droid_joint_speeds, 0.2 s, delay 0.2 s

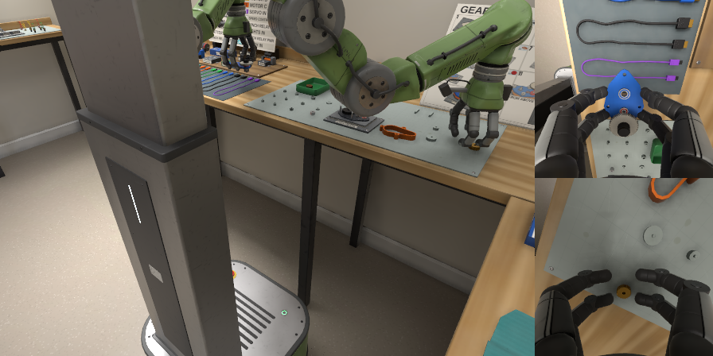R joints 35 3 29 81 119 149 51, 428 -440 871, 0 0 -100, 84 55 0, 29, tips 18 -22 130, 18 22 131, -18 22 130, -18 -22 131. L joints 13 -28 71 75 75 -164 -119, 422 276 942, 0 0 -100, 100 -1 0, 42, tips 18 29 146, 18 -29 146, -18 -28 146, -18 28 146. Torso joints 744. Base. Camera -403 -536 1246, 63 54 -55, 64 -77 -2

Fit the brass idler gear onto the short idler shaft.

[0.00, 0.02, -0.06, 0.01, 0.07, -0.09, 0.06, 0.77, 0.000, 0.000, 0.000, 0.000, 0.000, 0.000, 0.000, 0.000, 0.000, 0.000, 0.000, 0.000, 0.00, 0.00, 0.00, 0.00, 0.00, 0.00, 0.00, 0.78, 0.000, 0.000, 0.000, 0.000, 0.000, 0.000, 0.000, 0.000, 0.000, 0.000, 0.000, 0.000, 0.000, 0.000, 0.000, 0.00]
